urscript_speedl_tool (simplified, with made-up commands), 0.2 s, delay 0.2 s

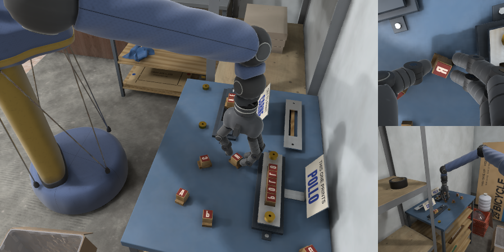R 141 721 614, -1 100 1, 86 1 -50, 31, tips 0 -26 176, 15 27 178, -15 27 178. Base. Camera 761, -1 70 71, 100 1 0

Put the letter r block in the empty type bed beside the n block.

speedl(in_tool([0.000, 0.003, 0.001, 0.00, 0.00, 0.00]), a=5)
rq_move(212)
set_thumb([0.000, 0.026, -0.002])
set_index([0.000, -0.016, 0.001])
set_middle([0.000, -0.020, -0.002])
set_base([0.000, 0.000, 0.00])
